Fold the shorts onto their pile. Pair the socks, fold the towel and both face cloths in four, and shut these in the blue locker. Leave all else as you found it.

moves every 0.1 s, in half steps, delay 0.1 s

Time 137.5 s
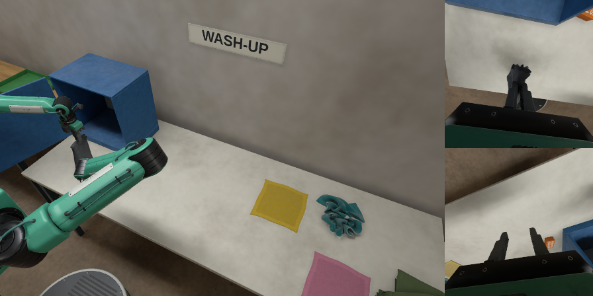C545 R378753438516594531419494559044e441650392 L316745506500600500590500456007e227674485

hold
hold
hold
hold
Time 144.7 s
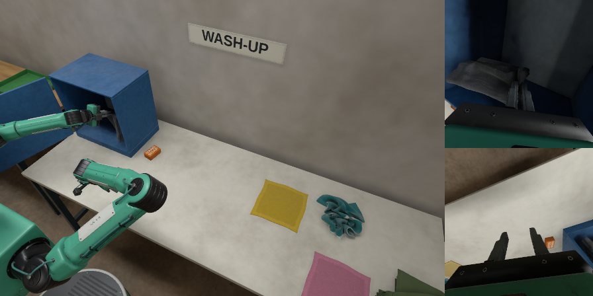C545 R378753438515594531419494559044e441669372 L343738558547542577514410541005e229721485

L517492529503490466500e527562501
L523492537502492478500e541564501
L529496545500496492500e559552504
L534496551500500500500e565536503
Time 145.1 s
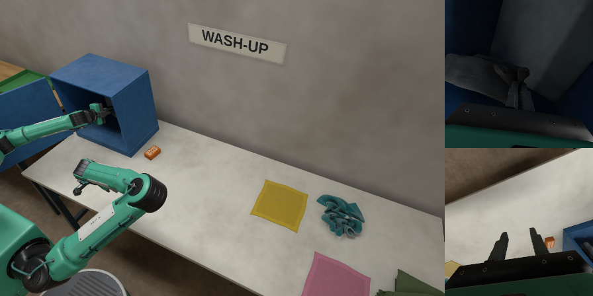C545 R378753438515594531419494559044e441669372 L347737566550532581494409540005e234732485

L532498550498500501500e565512505
L531500548e562492507
L531500548498500501500e563486505
L531502548e567488504
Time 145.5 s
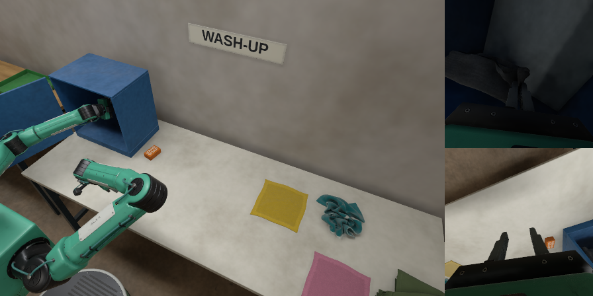C545 R378753438515594531419494559044e441669372 L354738577549534580495409542005e246734487

L530504550498500501500e568486500
L531510548e573486499
L531512548498498501500
L528522543
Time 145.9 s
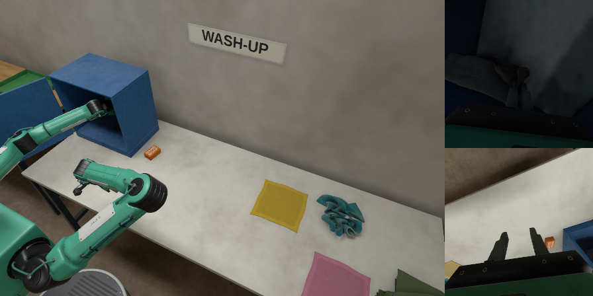C545 R378753438515594531419494559044e441669372 L360740588549536579496410543005e259731487

L523526535e573486491
L513518520500500500500
L502502507
hold
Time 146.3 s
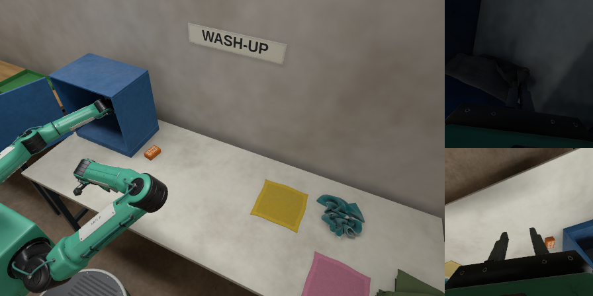C545 R378753438515594531419494559044e441669372 L365745595548537579497410544005e272729485

hold
hold
hold
hold
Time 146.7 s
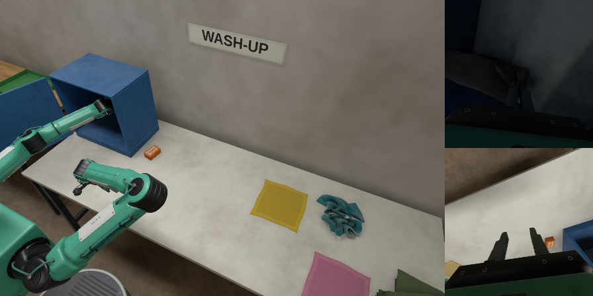C545 R378753438515594531419494559044e441669372 L364745595548537579497410544005e272729485

hold
hold
hold
hold
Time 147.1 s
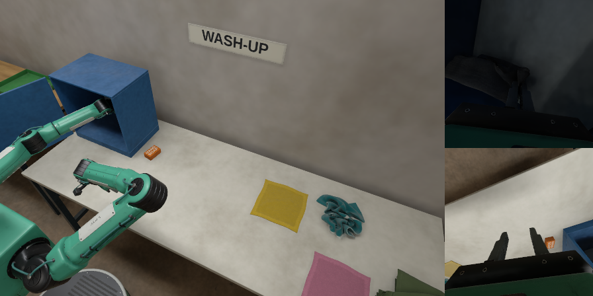C545 R378753438515594531419494559044e441669372 L364745595548537579497410544005e272729485

hold
hold
hold
hold
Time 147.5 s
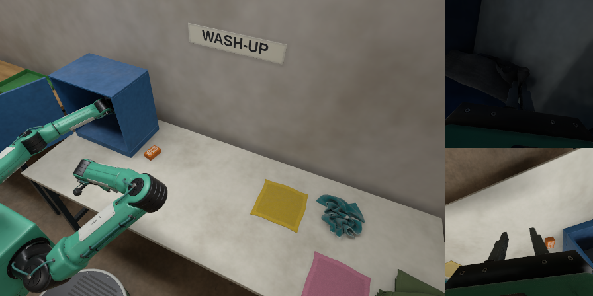C545 R378753438515594531419494559044e441669372 L364745595548537579497410544005e272729485

hold
hold
hold
hold
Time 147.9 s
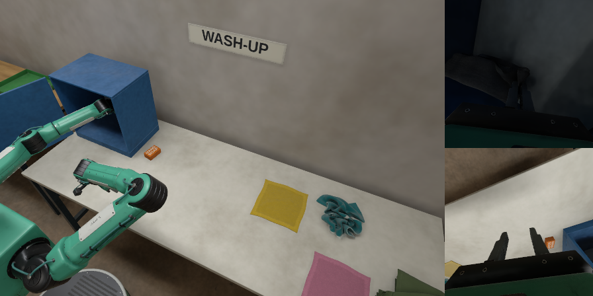C545 R378753438515594531419494559044e441669372 L364745595548537579497410544005e272729485

hold
hold
hold
hold
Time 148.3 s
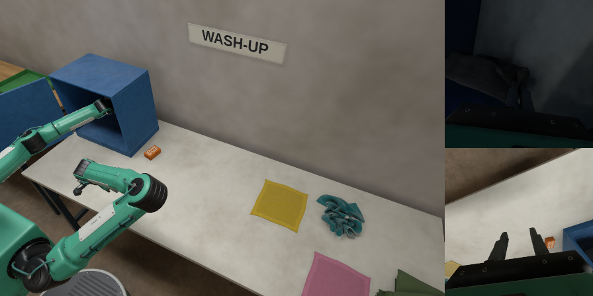C545 R378753438515594531419494559044e441669372 L364745595548537579497410544005e272729485

hold
hold
hold
hold
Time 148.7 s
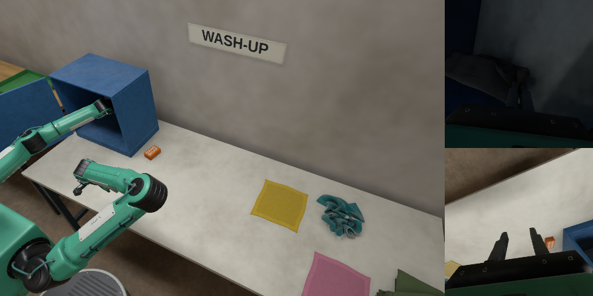C545 R378753438515594531419494559044e441669372 L364745595548537579497410544005e272729485

hold
hold
hold
hold
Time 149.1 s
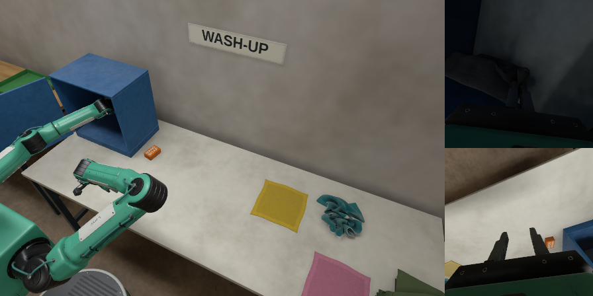C545 R378753438515594531419494559044e441669372 L364745595548537579497410544005e272729485

hold
L494518484496500501500
L489540472491500504500
L486552467488500505500
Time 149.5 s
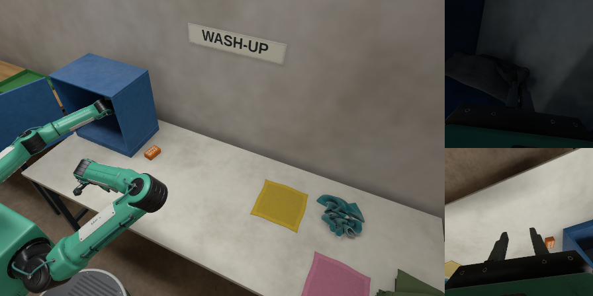C545 R378753438515594531419494559044e441669372 L364747593548539578498411546005e271729486

L488548468490500508500
L487548465490500508500
L487548463488500505500
L485546463488500505500
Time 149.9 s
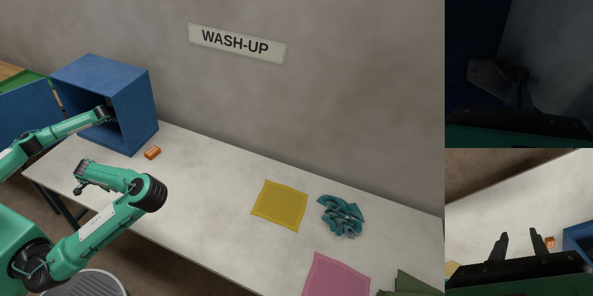C545 R378753438515594531419494559044e441669372 L361758587546547575502415552005e265734486

L488546461488500507500
L486544461490500508500
L486544461488500505500e484512500
L486544461488500505500
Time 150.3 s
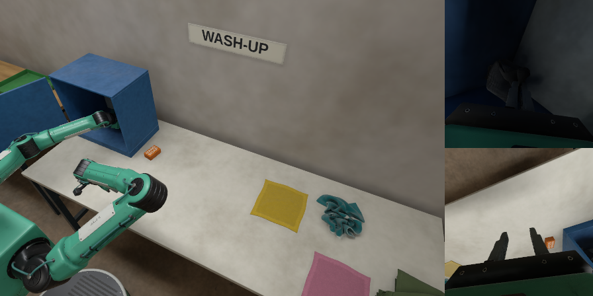C545 R378753438515594531419494559044e441669372 L359768579544555571506419559005e260738486

L484540460488500507500
L485542456490500508500
L485540456490500508500
L483540456488500507500
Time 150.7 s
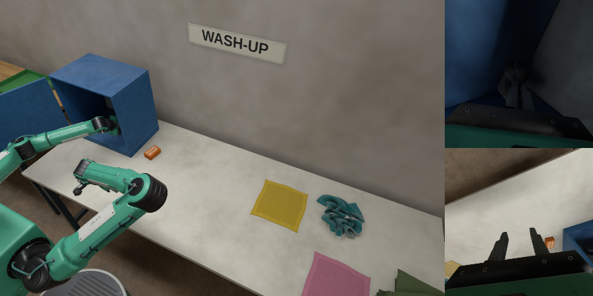C545 R378753438515594531419494559044e441669372 L356777571541562567509424565005e255741485

L484536454488500507500
L484536454488500505500
L484536454488500505500e486510498
L484534452488500507500e486504498
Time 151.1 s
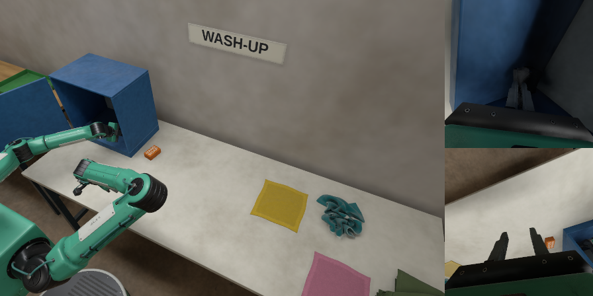C545 R378753438515594531419494559044e441669372 L352785562538569562512430571005e250744485

L484530454490500508500
L488518470
hold
L499500498498500501500
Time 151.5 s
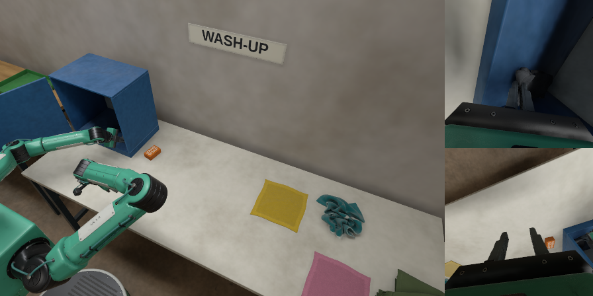C545 R378753438515594531419494559044e441669372 L350790555535574558515435574005e247745484

hold
L501498498
hold
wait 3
L499494498500500500510
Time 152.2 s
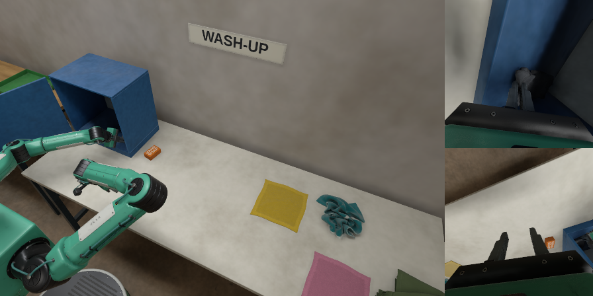C545 R378753438515594531419494559044e441669372 L350790555535574557515435575005e247745484

L499490498500500500516
L501488498
L501490498500500500511
L499490498
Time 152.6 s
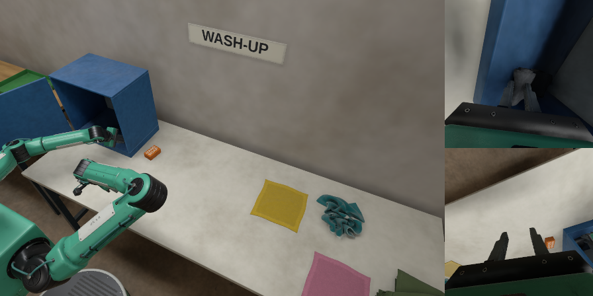C545 R378753438515594531419494559044e441669372 L350789555535574557515435575030e247744484

L497488495
L489486478
L479484461
L474484451
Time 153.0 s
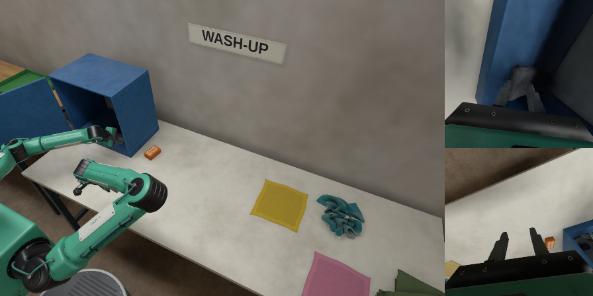C545 R378753438515594531419494559044e441669372 L349787552535574557515435575032e245744485

L474480449
L475468454499502502500e467486499
L474452458499504504500e470474502
L475440462501504504500e472468503
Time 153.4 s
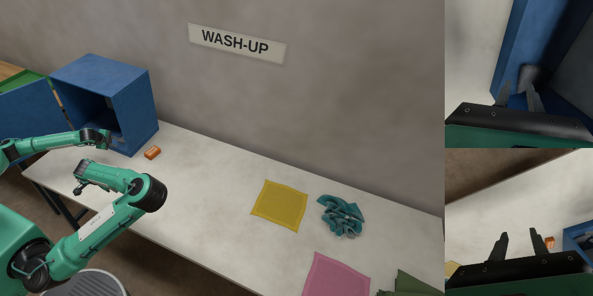C545 R378753438515594531419494559044e441669372 L344782543535574557516435575032e237743484

L477438465501504504500
L476436466498506506500
L478434467498506506500
L477434469501504504500
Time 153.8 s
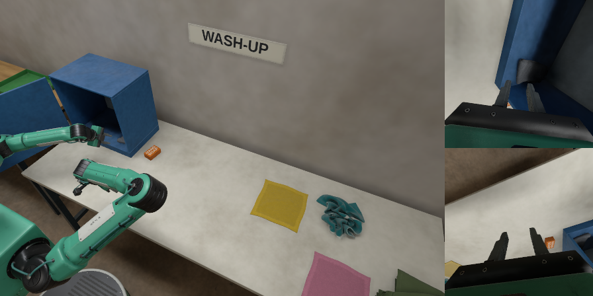C545 R378753438515594531419494559044e441669372 L339769535534576556521436574032e231736484

L481438472501504504500
L486460482
hold
hold
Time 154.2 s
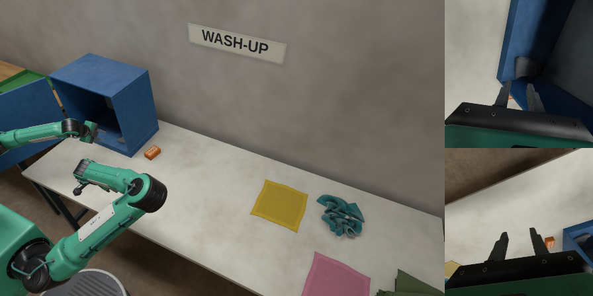C545 R378753438515594531419494559044e441669372 L335759531534576555524436573032e227731484

hold
hold
R501486488496494499500 L492486469490502508503
R505472481492490500500 L485472442479502515504e513468506
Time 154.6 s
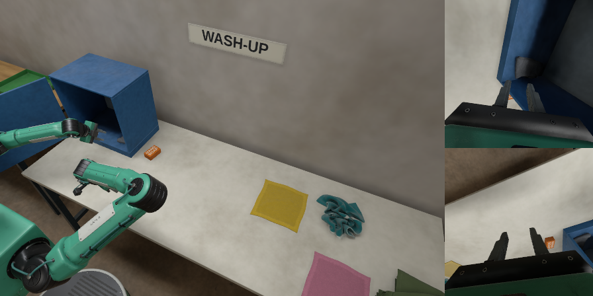C545 R378753438515594531419494558044e441669372 L335759531533577555525437574032e227731484

R506466477492488500500 L482462429474504520500
R508466477492490500500 L482464429474504520500
R508468477492488500500 L482468429472504519500
R508468479492488500500 L482466431472504519505
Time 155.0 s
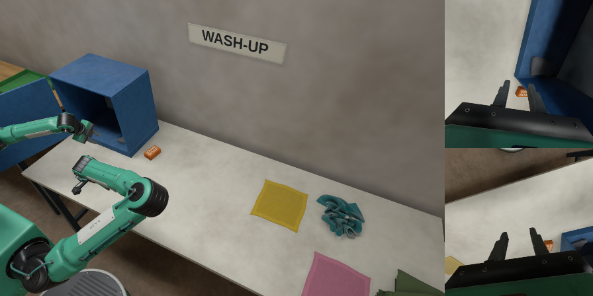C545 R380746434513596526415498552044e443667367 L332753517524589539534455583036e229725485

R506468477491488502500 L482464431472504519500
R506466477491488502500 L482464429472504519500
R506466477492490500500 L482462429472504517500
R506468477492488500500 L482462429472504517504
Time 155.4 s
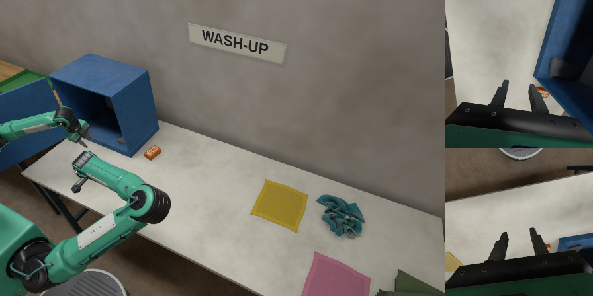C545 R381740429510597521410500544044e446667361 L328746503512597520541477588041e233720486

R506468477491488502500 L480462428472504519500e509424498
R506470479491490502500e502502478 L481464433474502518500e502406494
R504478486496494501500 L487472457485500510500e500438494
R500490494 L493490481493500504500
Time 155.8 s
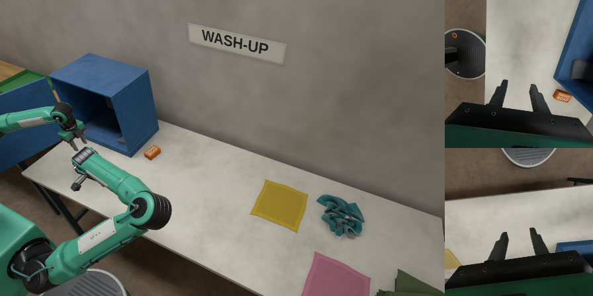C545 R383733425508598516407501537044e447667356 L325739489501600502544498590045e235708486

hold
hold
hold
hold
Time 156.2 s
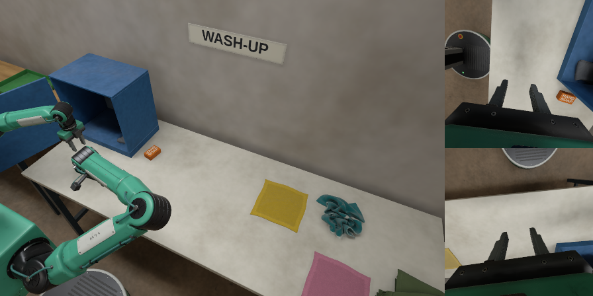C545 R383733425507598516407501537044e447667355 L325739489500600500544500590045e235706486

hold
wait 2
B500499500
B501496500
B503491500
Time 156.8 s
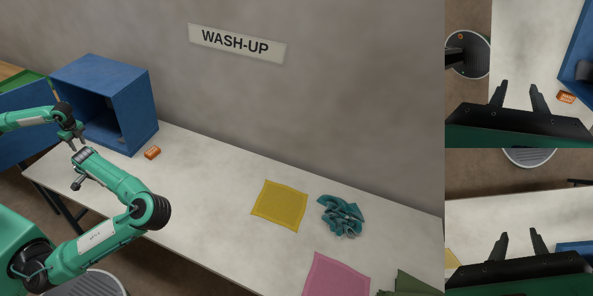C545 R383733425508598516407501537044e447667355 L325739488500600500544500590045e235706485

R501500496 B504486500
R503500497 B506482500
B507477500
B508472500
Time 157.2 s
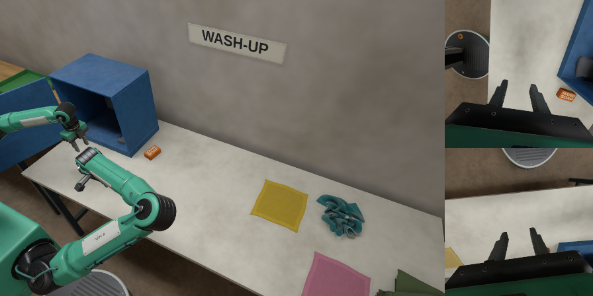C545 R388733424508598516407501537044e452667354 L330739488500600500544500590045e240706485

B509468501
B511464501
B512459500
L502498499 B514455500
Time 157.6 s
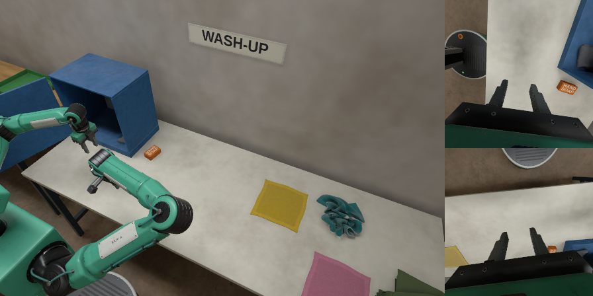C545 R401733422508598516407501537044e465667352 L342738485500600500544500590045e253706482

B515452501
B516448501
B516445500
B517441500
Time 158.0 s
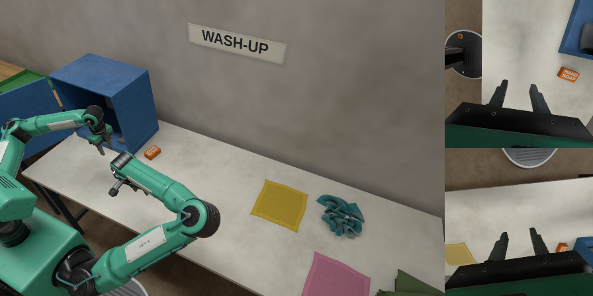C545 R421733419508598516407501537044e486667349 L363739482500600500544500590045e274706479

B518438501
B519436501
L501498498 B520434500
B521431500
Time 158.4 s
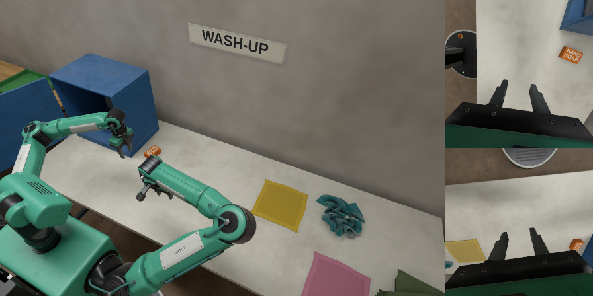C545 R447733414508598516407501536044e511667345 L389738478500600500544500590045e299706474

B522429501
B522428501
B522427501
B522426501
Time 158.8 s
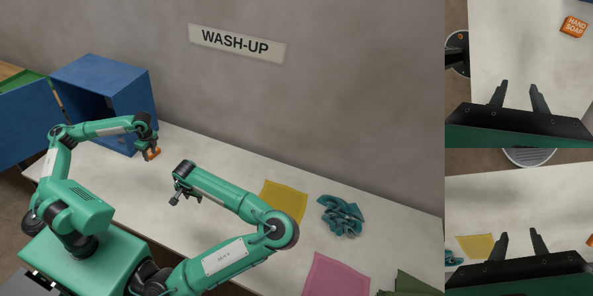C545 R477733410507598516407501536044e542667340 L419738473500600500544500590045e329706469

B522425501
B523424500
B523424500
B523425501
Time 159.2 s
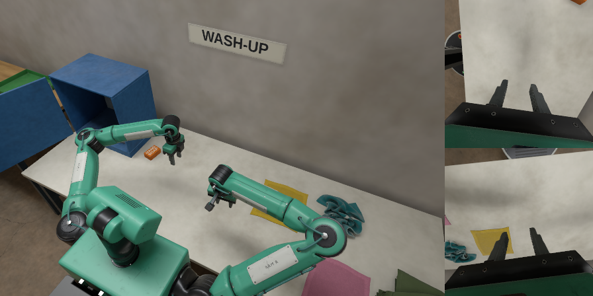C545 R509733405507598516407501536044e574667335 L450738468500600500544500590045e361705464

B522425501
B522426501
B522427500
B521429500
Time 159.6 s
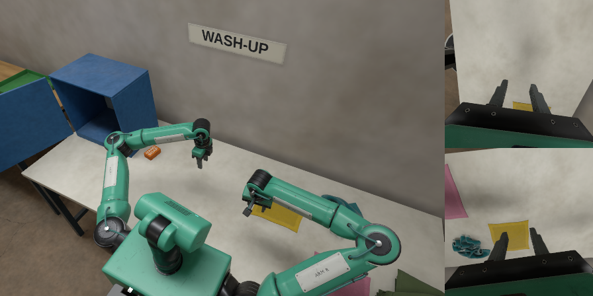C545 R541733400507598516407501536044e606667330 L482738463500600500543500590045e393705459

B521430501
B520432501
B520434501
B519437500
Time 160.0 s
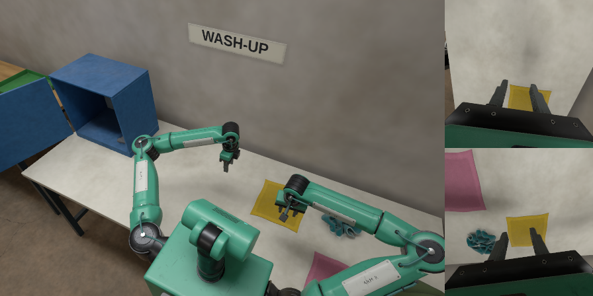C545 R571733395507598516407501536044e636667326 L512738458500600500543500590045e422705454

B518440501
B517444500
B516447501
B515450500
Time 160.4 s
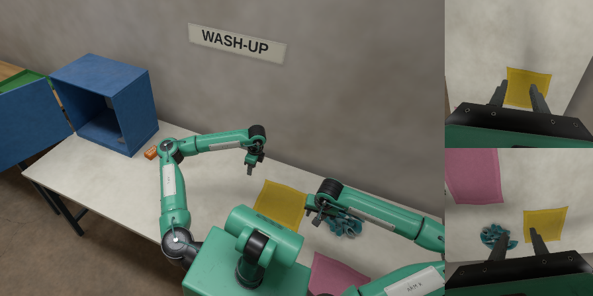C545 R597733391507598516407501535044e661667322 L538738454500600500543500590045e448705450

B514454501
B513458500
B511462500
B510466500
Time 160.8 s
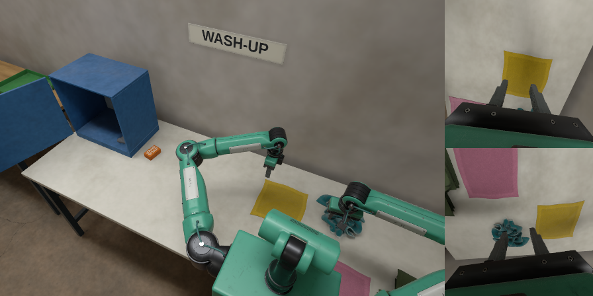C545 R617733388507598516406501535044e682667319 L558738451500600500543500590045e468705447

B509470501
B508475501
B506480500
B504484500
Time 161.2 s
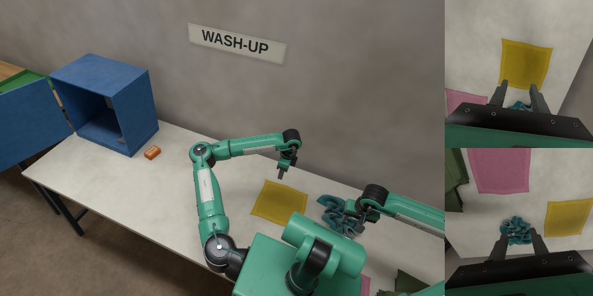C545 R630733386507598516406501535044e695667317 L571738449500600500543500590045e481705444

B503489500
B502494500
hold
hold
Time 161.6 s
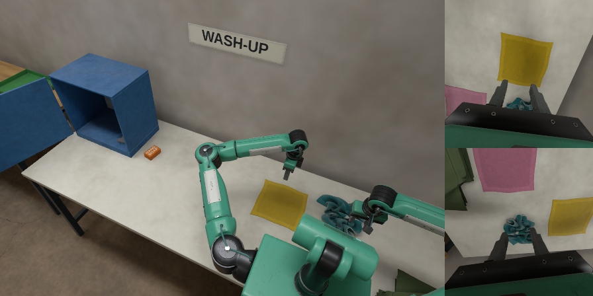C545 R635733385507598516406501535044e700667316 L576738448500600500543500590045e486705444

hold
hold
hold
R523512529498502501500 L526512503e522486502
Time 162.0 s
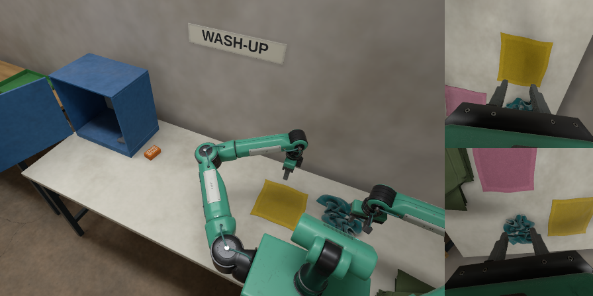C545 R635733386507598516406501535044e700667317 L576738448500600500543500590045e486705444

R546526560497504503500 L553528510e546482504
R559536578495504503500 L569536515
R560538576495504503500 L567538514
R554536575497504503500e502528540 L563536511
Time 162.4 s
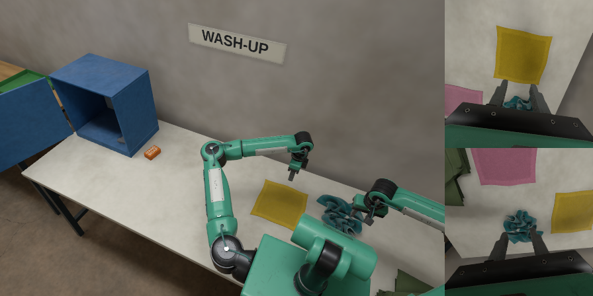C545 R642738396506599513407501537044e701671321 L584743450500600500543500590045e494703445

R553538572498504501500e500526539 L562538509
R553540572498504501500e496528545 L562538509502502499500
R553546572498504501500e496534546 L561540511
R553548572498504501500e493534550 L561542511
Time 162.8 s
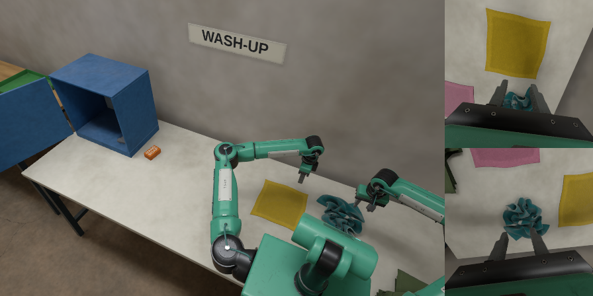C545 R654746411504599510408500540044e701677329 L598751453500600500543500590045e506707446

R551550570497504503500e492538552 L562542509
R550554568497504503500e490540553 L559542506
R549558565496504501500 L559544506
R545562562496504501500 L557546505500502500500
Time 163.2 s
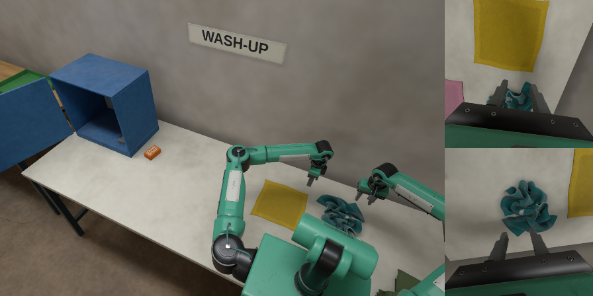C545 R666758426502600506410499543044e700684338 L611761455500600500544500590045e519711445

R543566562498504501500 L557548505
R541572557498504501500 L555550505
R537576554498504501500 L553550502
R532580548497504503500 L551552502
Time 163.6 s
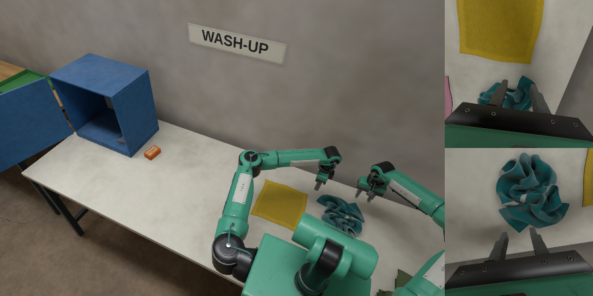C545 R675772438501600503411500545044e697695349 L623771457499600500544501590045e532716443

R528578541498504501500e472556550 L548548501
R516550523 L529530500
R502516509500502500500 L509508498
R496496499
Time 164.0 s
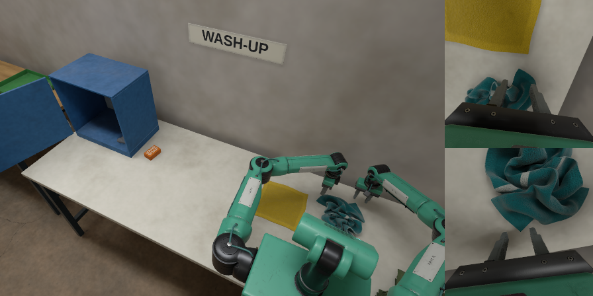C545 R682787447500600500412500547044e692705358 L633781457499600500544501590045e542721439

L495496496501502498500
hold
hold
hold
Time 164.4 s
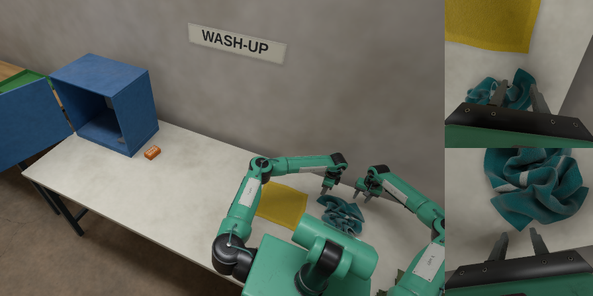C545 R682787447500600500412500548044e692705358 L633781457500600500545500589045e542721439

hold
R496496499
L496498501
R496496501
R498496499
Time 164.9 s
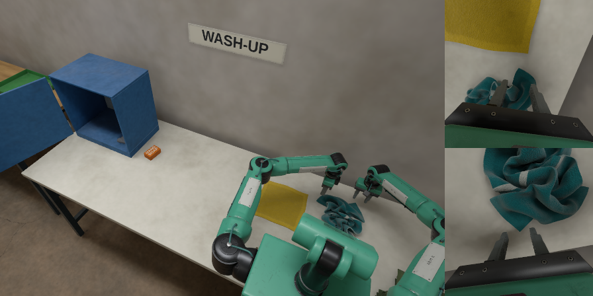C545 R681787447500600500412500548044e692705358 L633781457500600500545500589045e542721439

hold
hold
R496512501500500500496 L506516502500498500496
R495528503500502500493 L513534506500496500493
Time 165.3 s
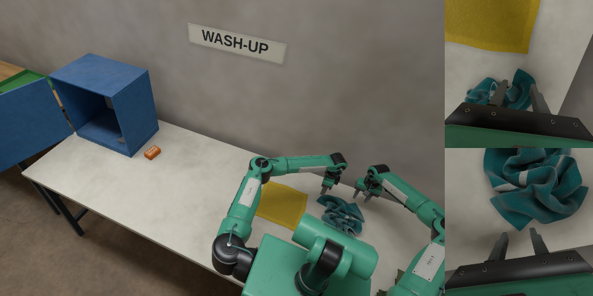C545 R682787447500600500412500548042e692705358 L633781457500600500545500589044e541721439

R495538503 L516546509500494500500
R498536501 L516544509
R496534501501502498500 L513544506500496500500
R496534501 L512544503501494498500
